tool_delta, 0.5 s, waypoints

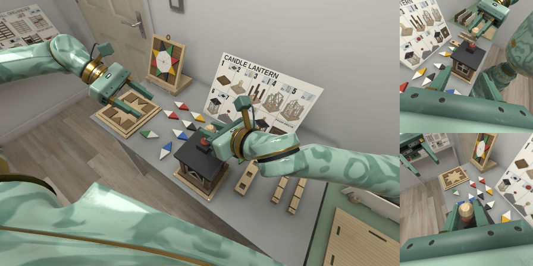R 27 364 276, -51 54 67, 79 0 61, 30. L -164 338 345, 78 58 -23, -29 1 -96, 66. Base. Head 21 54. Camera 1447, 0 81 59, 100 0 0

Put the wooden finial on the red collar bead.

R499491509503501499470 L500500500 B500500500 E500500
